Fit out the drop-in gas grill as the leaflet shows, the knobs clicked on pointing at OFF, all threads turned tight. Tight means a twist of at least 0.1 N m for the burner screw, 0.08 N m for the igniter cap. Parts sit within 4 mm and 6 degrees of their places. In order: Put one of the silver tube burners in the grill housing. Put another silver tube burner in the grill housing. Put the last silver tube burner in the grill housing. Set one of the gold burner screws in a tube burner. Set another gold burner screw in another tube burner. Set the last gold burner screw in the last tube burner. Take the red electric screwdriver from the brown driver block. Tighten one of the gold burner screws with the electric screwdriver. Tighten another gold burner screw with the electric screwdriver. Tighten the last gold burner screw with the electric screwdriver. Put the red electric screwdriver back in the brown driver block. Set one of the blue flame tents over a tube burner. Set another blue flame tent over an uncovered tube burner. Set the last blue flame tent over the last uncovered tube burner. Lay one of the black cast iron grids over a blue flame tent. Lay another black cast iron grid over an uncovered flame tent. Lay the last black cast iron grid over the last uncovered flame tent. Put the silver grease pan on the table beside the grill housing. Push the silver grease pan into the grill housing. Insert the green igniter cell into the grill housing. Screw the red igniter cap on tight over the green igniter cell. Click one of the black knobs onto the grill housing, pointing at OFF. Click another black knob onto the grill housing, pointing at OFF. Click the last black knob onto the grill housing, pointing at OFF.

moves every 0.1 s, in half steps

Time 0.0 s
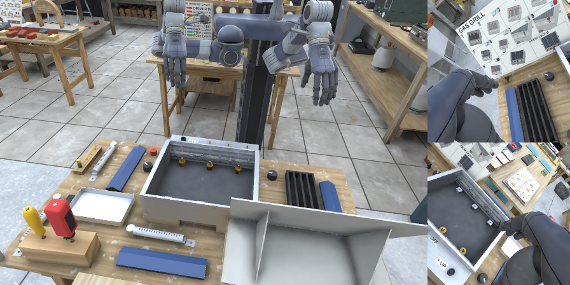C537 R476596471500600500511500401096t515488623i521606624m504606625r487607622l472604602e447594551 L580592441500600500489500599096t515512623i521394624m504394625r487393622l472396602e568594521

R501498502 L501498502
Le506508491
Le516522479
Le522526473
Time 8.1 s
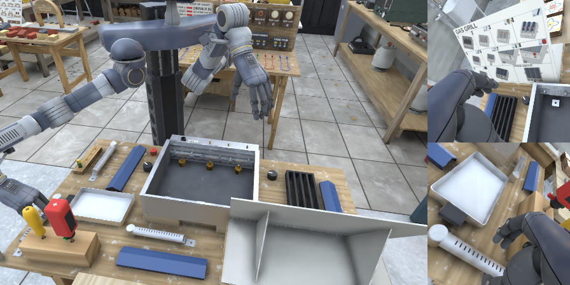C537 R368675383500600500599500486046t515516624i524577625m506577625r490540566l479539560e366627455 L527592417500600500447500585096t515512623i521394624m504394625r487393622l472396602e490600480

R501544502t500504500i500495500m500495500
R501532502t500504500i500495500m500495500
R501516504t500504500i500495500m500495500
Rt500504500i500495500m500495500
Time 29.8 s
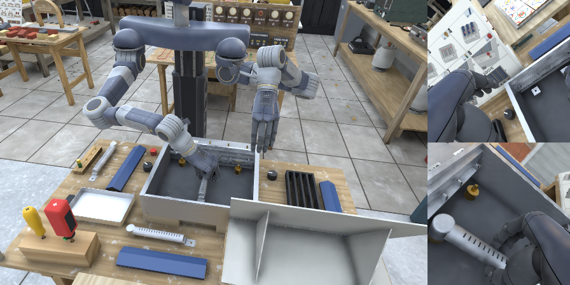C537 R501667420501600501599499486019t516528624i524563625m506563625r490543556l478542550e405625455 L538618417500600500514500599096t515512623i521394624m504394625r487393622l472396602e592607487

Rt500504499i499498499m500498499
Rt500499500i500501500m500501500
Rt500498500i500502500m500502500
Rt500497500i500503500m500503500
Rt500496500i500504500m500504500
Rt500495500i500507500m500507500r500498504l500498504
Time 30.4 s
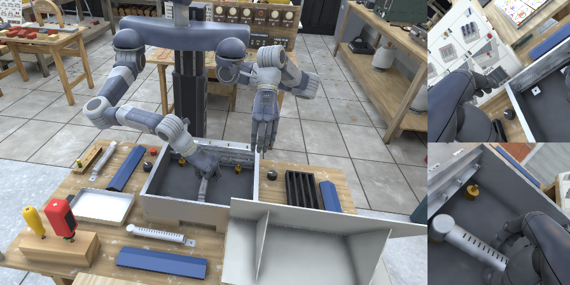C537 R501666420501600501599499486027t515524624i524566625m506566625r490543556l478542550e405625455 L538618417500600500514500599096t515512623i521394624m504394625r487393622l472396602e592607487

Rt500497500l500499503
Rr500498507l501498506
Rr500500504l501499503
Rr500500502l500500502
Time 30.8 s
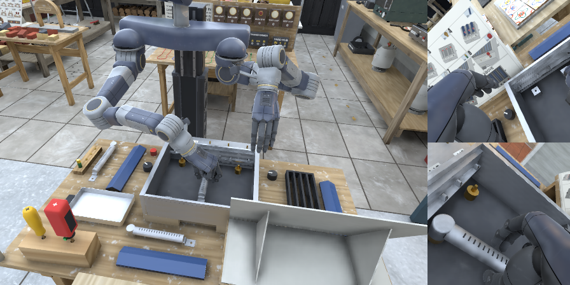C537 R501667420501600501599499486036t515521624i524572625m506572626r490541562l479539556e405625455 L538618417500600500514500599096t515512623i521394624m504394625r487393622l472396602e592607487

Rr500500502l500500502
R499496502l501499503
R499484502r500500502
R499466504r500500502l500500502
R499450504e500470492
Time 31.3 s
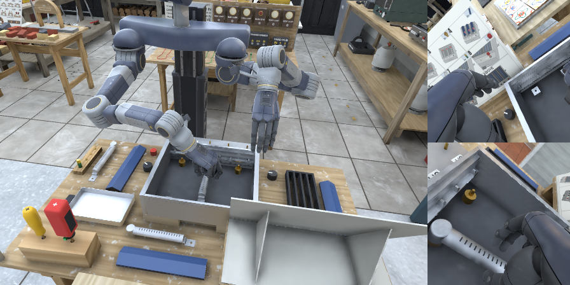C537 R501663420501600501599499487036t515521624i524572625m506572626r490541565l479539559e405624454 L538618417500600500514500599096t515512623i521394624m504394625r487393622l472396602e592607487

R498440501r500499501
R498434501
R499436504
R499460504
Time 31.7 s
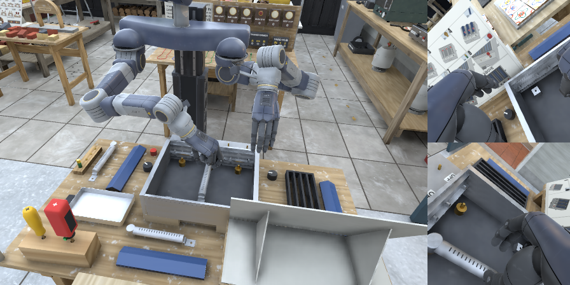C537 R501648420501600501599499486036t515521624i524572625m506572626r490540566l478539560e406616453 L538618417500600500514500599096t515512623i521394624m504394625r487393622l472396602e592607487

hold
R499498502
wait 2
Lr500502500
Li501500500m501500500r500520501l501508504
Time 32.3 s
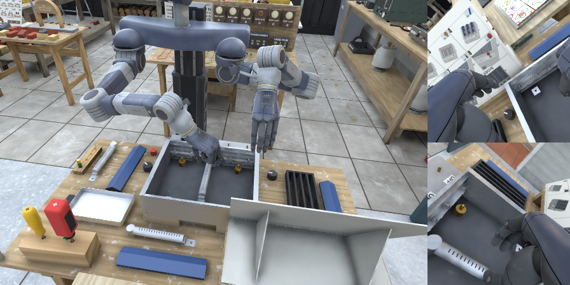C537 R501648420501600501599499486036t515521624i524572625m506572626r490540566l478539560e406616452 L538618417500600500514500599096t515512623i521394624m504394625r488394622l472396602e592607487

Li502500500r501552487l503537506
Li502500500m502500500r502562457l507561486
Lr502542447l506555457
Lr502515460l504527453
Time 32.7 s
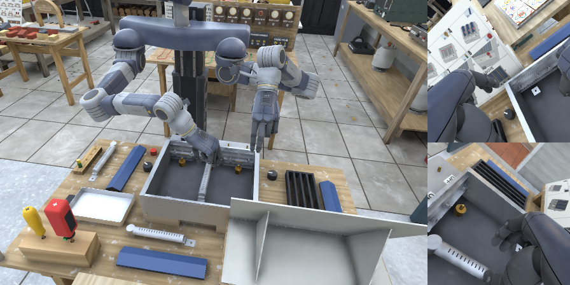C537 R501648420501600501599499486036t515521624i524572625m506572626r490540566l478539560e406616452 L538618417500600500514500599096t515512623i523394624m506394625r489459583l478457589e592607487

Lr501502487l501504472
Lr500500498l500499493
R493498504 L492500498502500501500t500496501i501507501m500504500r500500497l501499497
R464498511 L464512480504500501500t500488501i501515501m500512500
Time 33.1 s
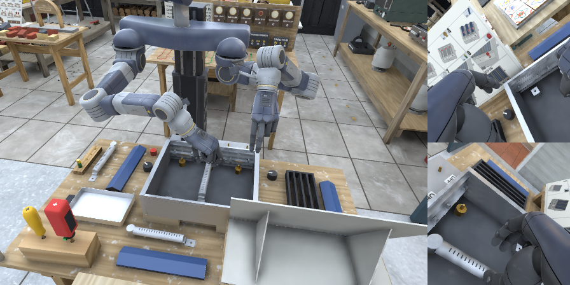C537 R500648421501600501599499487036t515521624i524572625m506572626r490540566l478539560e405616453 L537618416500600501514499599096t515510624i524399625m506396625r490460568l479461561e592607487

R433496519e438508515 L432524461504500499500t500489501i500514501m500512500
R416496521e426504520 L417528453507500498500t500487500i500511500m500512500
R415498523 L415528453507500498500t500488500i500511500m500512500
R419498526 L419528454506500500500t500487500i500511500m500512500e452486425
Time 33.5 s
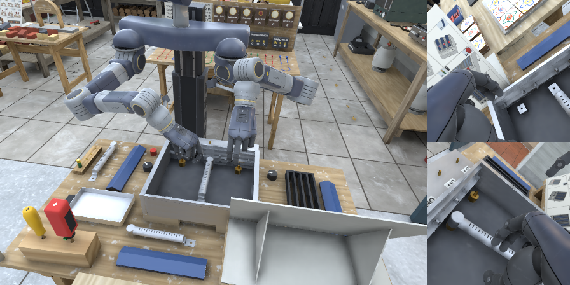C537 R482648425502600501599498486036t515521624i524572625m506572626r490540566l478539560e390618457 L519625405501600507515493599064t515494624i524416626m506413625r490460566l479461559e584604470

R423496525 L421530454506500500500t500487500i500511500m500512500e445488427
R423496525 L422530452504500499500t500489500i500510500m500512500e440496430
R419496524 L420530452504500499500t500491500i500505500m500507500e436496436
R417496524 L419528454506500500500t500498500i500504500m500505500
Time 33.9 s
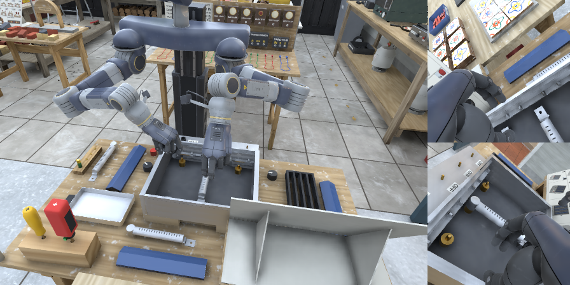C537 R464647430502600501599498486036t515521624i524572625m506572626r490540566l478539560e376621465 L502632394502599512514488598040t515481624i524426626m506425625r490460566l479461559e571601455

R419498524499500502500 L419528454506500500500t500498500m500503500
R421498525 L419530454504500499500t500498499i500503499
R421496525e451510551 L421530454504500499500t501486497i499508498m500507498r500499498l500500498
R422496523e456504550 L422530452506500500500t500497500i500502500m500502500r500499500l499500500
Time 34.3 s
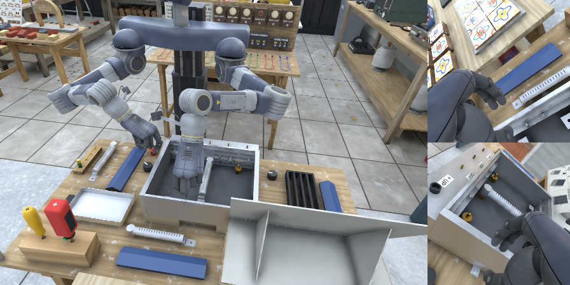C537 R449646434501600500599499486036t515521624i524572625m506572626r490540566l478539560e364624477 L486638385502599517514483598032t515477623i524430625m506429625r490460566l479461559e554602443

R422498523e459506553 L422532452506500500500t500491499i500504500m500505499r500499498l500500499
R421498525 L425538455506500500500t499506502i500496501m500497501r500500501l500500501
R421498525 L432548459506500500500
R424498523 L449560468504500499500
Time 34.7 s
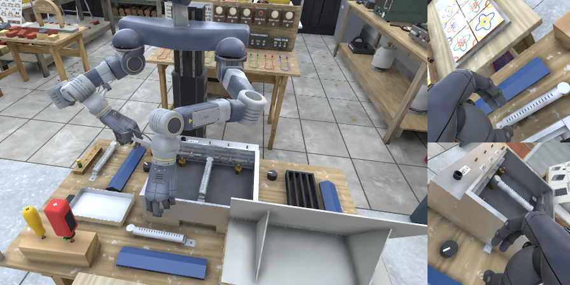C537 R429646440501600500599499486036t515521624i524572625m506572626r490540566l478539560e356627490 L468649374503597524514476596033t515477625i523429625m506429625r490460566l479461559e533604437

R424496523e474502553 L466570479504500499500
R424496523 L484576490506500502500
R424496523 L495574497504500501500e479530501
R424498523499500502500 L500546500502500501500
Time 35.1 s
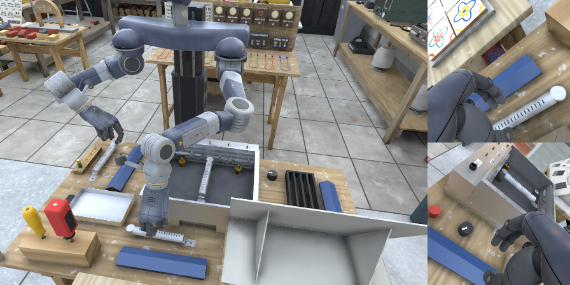C537 R413646444501600500599499486036t515521624i524572625m506572626r490540566l478539560e350628502 L464663371504596527514472595034t515478625i523429625m506428625r490460566l479461559e524610436

R428498522 L502514501
R457498515
R488498505 L503498503
hold
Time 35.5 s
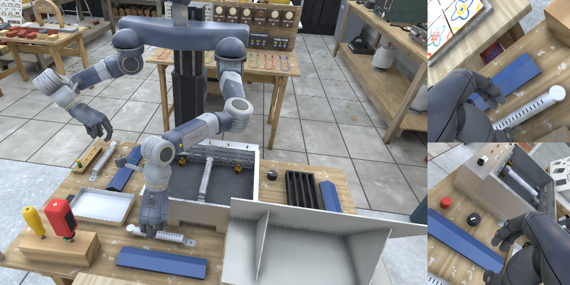C537 R403645447501600500599499486036t515521624i524572625m506572626r490540566l478539560e349630509 L464665371504596528514472595034t515478625i523429625m506428625r490460566l479461559e524611436

hold
hold
hold
R503498503 L503496503
R506498502
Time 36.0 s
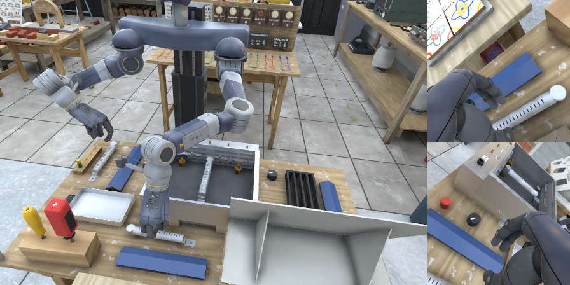C537 R403645447501600500599499486036t515521624i524572625m506572626r490540566l478539560e349629509 L464665371504596528514472595034t515478625i523429625m506428625r490460566l479461559e524611436

L504498501
hold
hold
hold
L501528502
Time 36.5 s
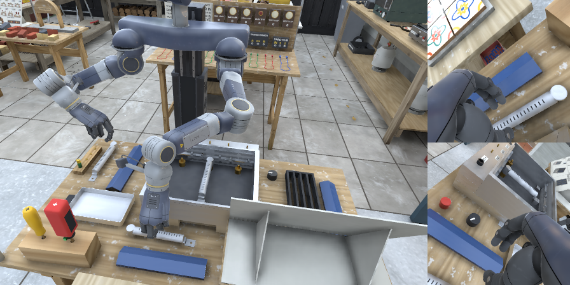C537 R403645447500600500599500486036t515521624i524572625m506572626r490540566l478539560e349629508 L464665371504596528514472595034t515478625i523429625m506428625r490460566l479461559e524611436

L501556502500502500500
L501562504
L503550505
L502534507
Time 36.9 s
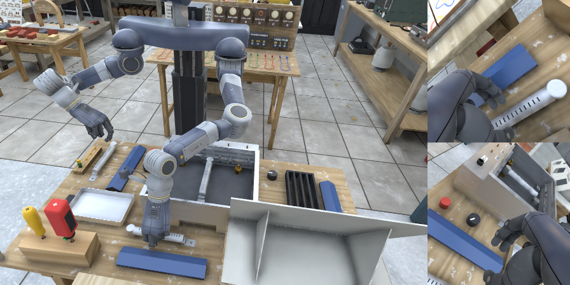C537 R403645446500600500599500486036t515521624i524572625m506572626r490540566l478539560e349629508 L464676371504596528515472595034t515478625i523429625m506428625r490460566l479461559e524618437

L502522507
L502518507
L504518507
L503510505
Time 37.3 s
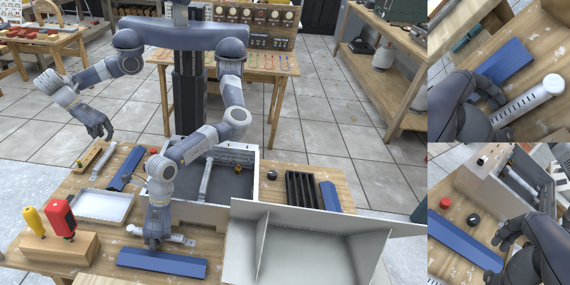C537 R403645447500600500599500486036t515521624i524572625m506572626r490540566l478539560e349629508 L464682372504596528515472595034t515478625i523429625m506428625r490460566l479461559e524620438

hold
L501498502
hold
Lt500493500i500504500m500504500
Li500505500m500505500
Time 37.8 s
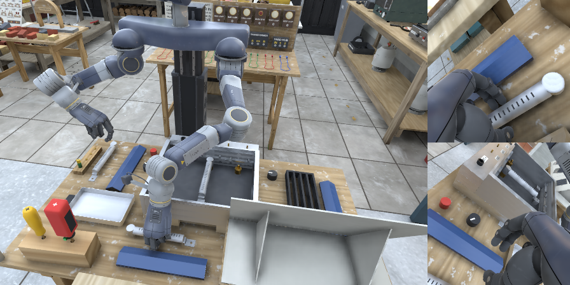C537 R403645447500600500599500486036t515521624i524572625m506572626r490540566l478539560e349629508 L464683373504596528515472595030t515475625i523431625m506430625r490460566l479461559e524621438

Lt500493500m500505500
Lt500494500i500505500m500505500
Lt500495500i500505500m500505500
Lt500496498i500502499m500502499
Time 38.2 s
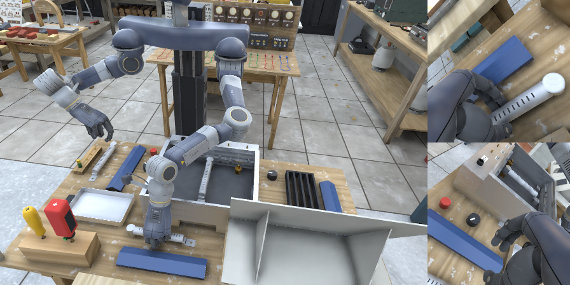C537 R403645447500600500599500486036t515521624i524572625m506572626r490540566l478539560e349629508 L464683373504596528515472595022t515471625i524435626m506434626r490460566l479461559e524621438

Lt501489496i500504498m500504498r500500498l500500498
Lt502483494i499506498m500506497r500500497
Lt502483495i499508498m500507497l501500497
Lm500508497r500500497
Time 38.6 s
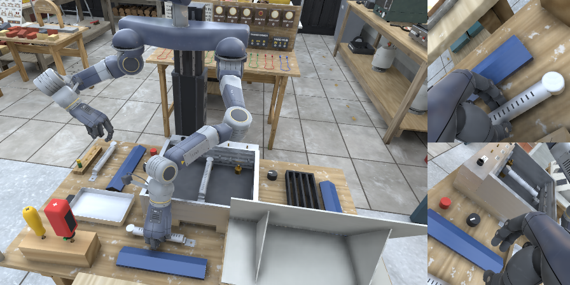C537 R403645447500600500599500486036t515521624i524572625m506572626r490540566l478539560e349629508 L464683373504596528515472595020t515469624i524434625m506434625r490460563l479461557e524621438

Lr500500497l501499498
Ll501499498
Lr500500497l500500498
L501494502l500500498
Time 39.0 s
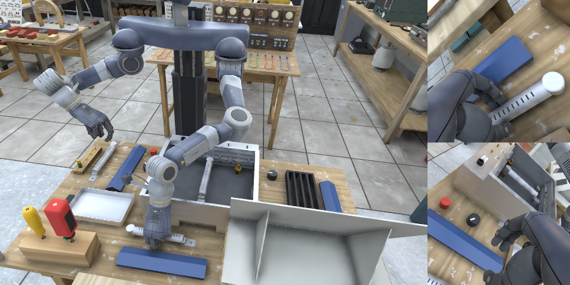C537 R403645447500600500599500486036t515521624i524572625m506572626r490540566l478539560e349629508 L464683373504596528515472595020t515469624i524434625m507434625r490460560l479460555e524621438

L501474502e501482496
L502448501r500499497l500499498
L502422501
L501402502
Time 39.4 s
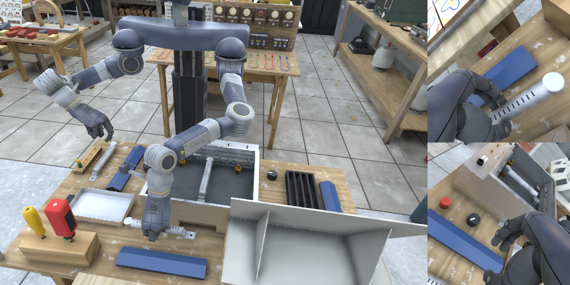C537 R403645447500600500599500486036t515521624i524572625m506572626r490540566l478539560e349629508 L464670372504596527515472595020t515469624i524434625m507434625r491459557l479459552e525615437

L501396502r499499499l500499499
L501396502e493444494
L501398502e491440496
L503404503r500498499
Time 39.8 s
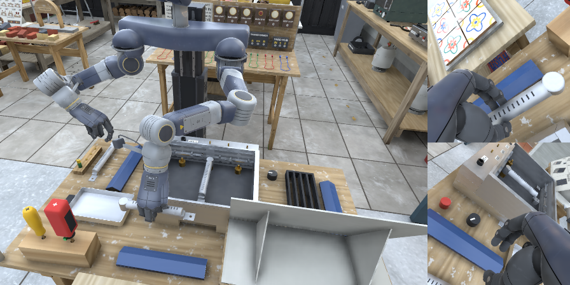C537 R403645447500600500599500486036t515521624i524572625m506572626r490540566l478539560e349630508 L464647372504596527515472595020t515469624i524434625m507434625r490458556l478458551e525604436

L501440504
L501480504
hold
hold
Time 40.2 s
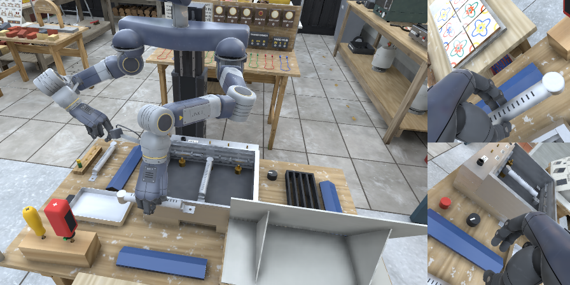C537 R403645447500600500599500486036t515521624i524572625m506572626r490540566l478539560e349630508 L464643373504596528515472595020t515469624i524434625m507434625r490457556l478458551e524600436

hold
hold
L504500501
hold
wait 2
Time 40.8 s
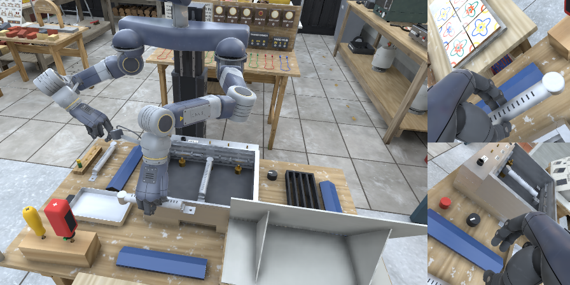C537 R403645447500600500599500486036t515521624i524572625m506572626r490540566l478539560e349630508 L465643372504596528515472595020t515469624i524434625m507434625r490457556l478458551e524600436

B496502500
B486509499
B474517499
B463523499
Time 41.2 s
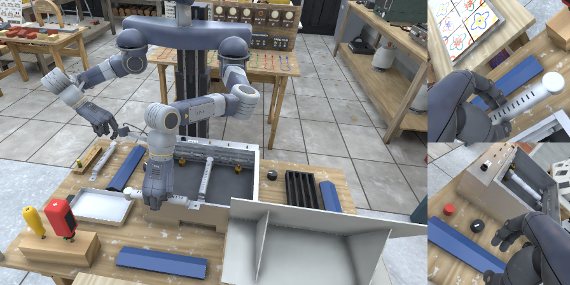C537 R409646453501600500599499486036t515521624i524572625m506572626r490540566l478539560e353630514 L470644379504596528515472595020t515469624i524434625m507434625r490457556l478458551e529600441

B458526499
B460526499
B468521499
B481512499
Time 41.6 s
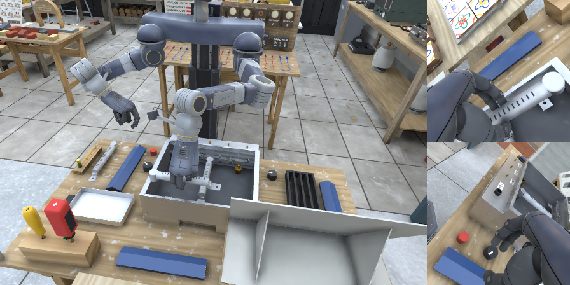C537 R422645470500600500599500486036t515521624i524572625m506572626r490540566l478539560e366629529 L483642395504596527516472595020t515469624i524434625m507434625r490457556l478458551e542600456

hold
hold
hold
hold
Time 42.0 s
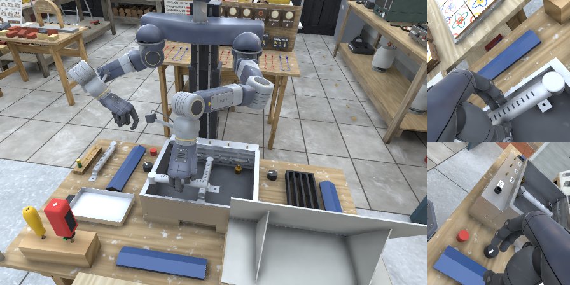C537 R421646468501600500599499486036t515521624i524572625m506572626r490540566l478539560e367629531 L481644394504596528516471595020t515469624i524434625m507434625r490457556l478458551e542600457

hold
hold
hold
hold
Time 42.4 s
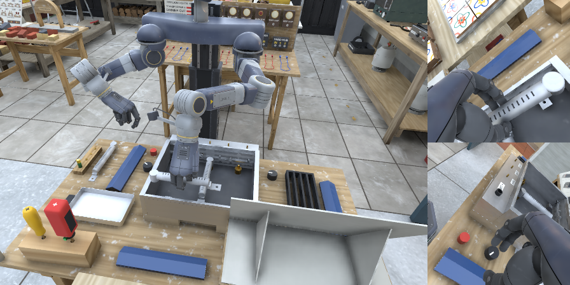C537 R422645469500600500599500486036t515521624i524572625m506572626r490540566l478539560e367630531 L483643395504596528516472595020t515469624i524434625m507434625r490457556l478458551e543600457

hold
hold
R476516496t500494500i500507500m500507500 L518496511500514500500
R449536489t500489500i500511500m500512500 L532496519500530500500
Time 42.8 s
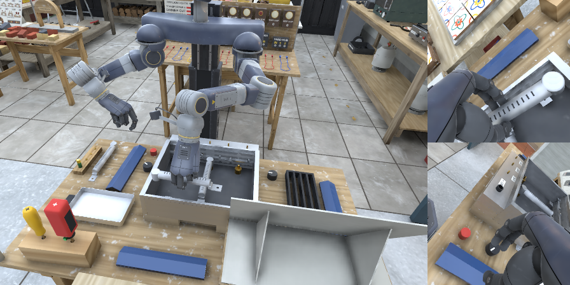C537 R419647468500600500599500486038t515520624i524573626m506573626r490540566l478539560e367630532 L483643395505596528520472594020t515469624i524434625m507434625r490457556l478458551e544600457

R440544484 L538498520500536500500
R440544484 L536498520500536500500
R440544484499498502500e501504504 L536496520499534502500
R440542484e499498502 L536496520500534500500
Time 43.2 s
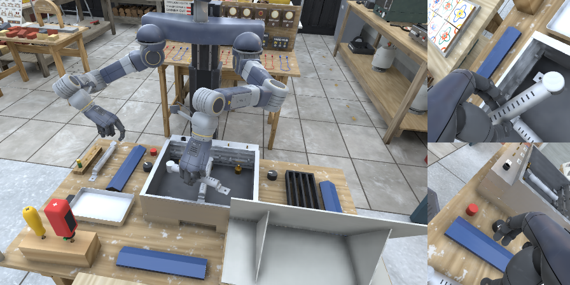C537 R404658464501600500599499486058t515511624i524583625m506584626r490540566l478539560e368633534 L493643399513596524547473584020t515469624i524434625m507434625r490457556l478458551e555603459

R440542484e501500498 L536498520500536500500
R446540486 L536498520500536500500
R469522492 L536498520502534501500
R492506500 L536496520502534501500e527506509
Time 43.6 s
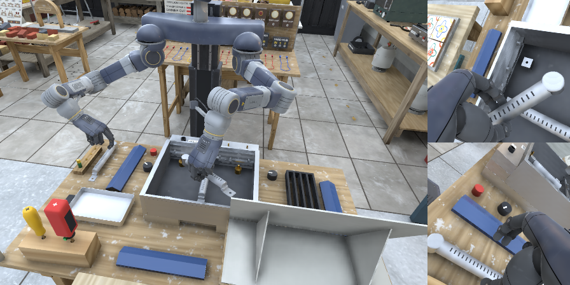C537 R394665461501600500599499487058t515510624i524583625m506584626r490540566l478539560e368634534 L500643403519596520568472568020t515469624i524434625m507434625r490457556l478458551e563606461

L538496520500534500500e527504509
L538496522500536500500e526508511
L536498522500536500500e524506511
L536498520500534500500
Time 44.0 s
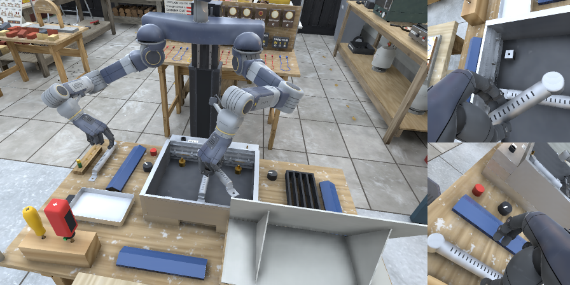C537 R394665461500600500599500486058t515510624i524583625m506584626r490540566l478539560e368634534 L508642407524596513584472547020t515469624i524434625m507434625r490457556l478458551e570607464

L536498520500534500500
L536496522502534501500
L536498520502534501500
L534500519500536500500
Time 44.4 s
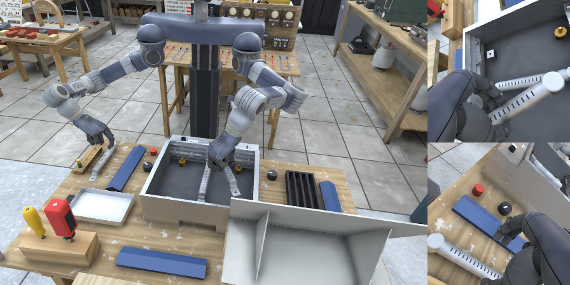C537 R394665461500600500599500486058t515510624i524583625m506584626r490540566l478539560e368634534 L515642411526596508592472526020t515469624i524434625m507434625r490457556l478458551e574609466

L532502519500536500500
L530504518500534500500
L526508517500534500500e511504507
L525512515500534500500e507502504
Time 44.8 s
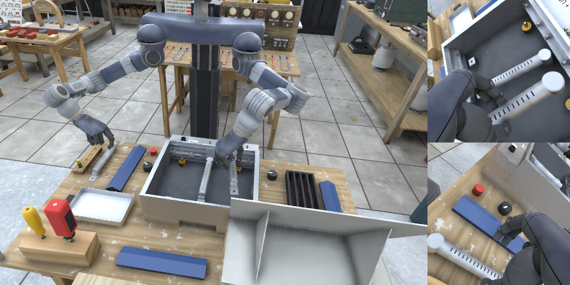C537 R394665461500600500599500486058t515510624i524583625m506584626r490540566l478539560e368634534 L522644414527596499596473497020t515469624i524434625m507434625r490457556l478458551e578611468

L527526515500526500500e512514509
L529542516500518500500e513526512
L522562512e513532514
L513570507502502501500
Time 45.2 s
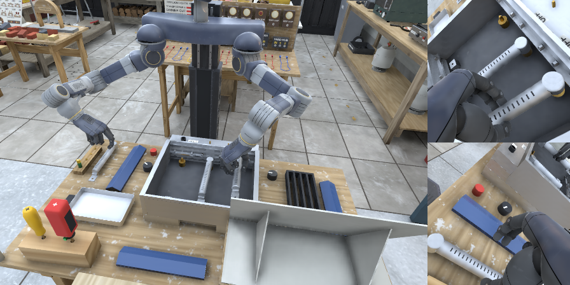C537 R394665461500600500599500486058t515510624i524583625m506584626r490540566l478539560e368634534 L527653417527596496595473486020t515469624i524434625m507434625r490457556l478458551e581616471

L505546505t501486495i499509497m499509496
hold
R499498502
hold
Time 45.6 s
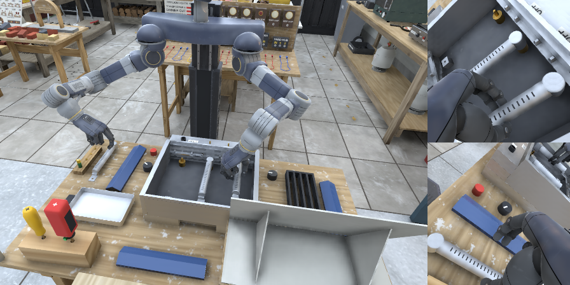C537 R394665461500600500599500486058t515510624i524583625m506584626r490540566l478539560e368634534 L528660417527596497595473486020t515470624i524435625m506435624r490457556l478458551e581619472

hold
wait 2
L500498500
hold
hold
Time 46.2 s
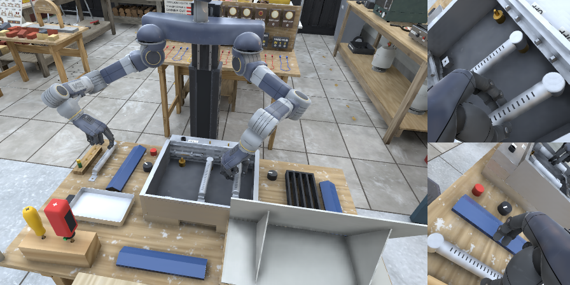C537 R394665461500600500599500486058t515510624i524583625m506584626r490540566l478539560e368634534 L528659417527596497595473486020t515470624i524435625m506435624r490457556l478458551e581619472

hold
L501502502501500502500
L501508502503500503500
hold
L499502502
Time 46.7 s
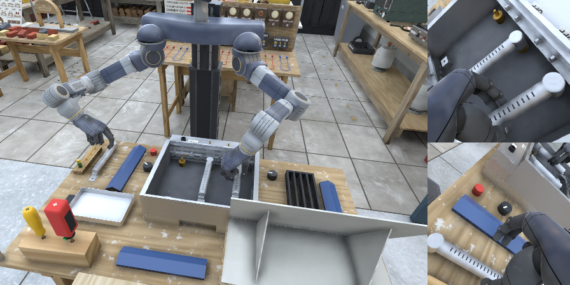C537 R394665461500600500599500486058t515510624i524583625m506584626r490540566l478539560e368634534 L528661417526597498596474486020t515470624i524435625m506435624r490457556l478458551e581620472

L499508502
L501518502
L501522502
L501520502
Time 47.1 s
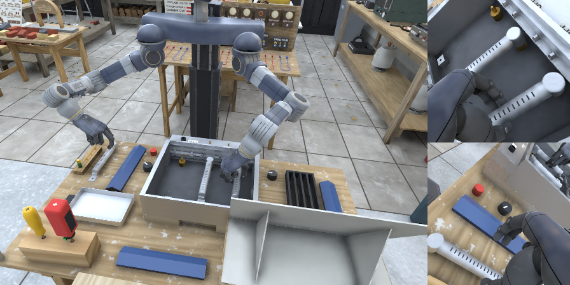C537 R394665461500600500599500486058t515510624i524583625m506584626r490540566l478539560e368634534 L527664417526597498596474485020t515470624i524435625m506435624r490457556l478458551e581622473

L501512502
hold
hold
Lt501485496m500507498
Lt500488497i499506498m500505498
